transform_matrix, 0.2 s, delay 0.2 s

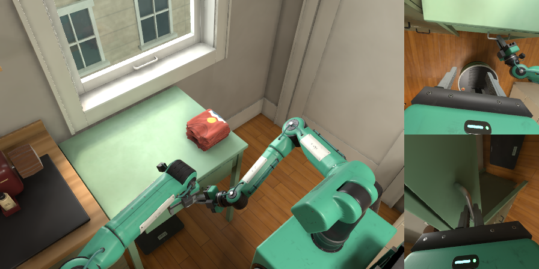R 569 11 672, 73 43 -52, -58 -1 -82, 10. L 456 165 944, 10 -3 -99, -9 -100 2, 71. Base. Camera -13 468 1912, 52 -43 -74, -64 -77 1
right matrix: 0.358 -0.577 0.734 0.569 -0.902 -0.010 0.431 0.011 -0.241 -0.817 -0.524 0.672; gripper: 0.010
left matrix: 0.991 -0.090 0.100 0.456 -0.087 -0.996 -0.033 0.165 0.103 0.024 -0.994 0.944; gripper: 0.071
base: 0.000 0.000 0.000

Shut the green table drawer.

right matrix: 0.352 -0.573 0.740 0.588 -0.904 -0.005 0.427 0.011 -0.241 -0.819 -0.520 0.672; gripper: 0.000
left matrix: 0.991 -0.092 0.101 0.457 -0.089 -0.995 -0.034 0.165 0.103 0.024 -0.994 0.945
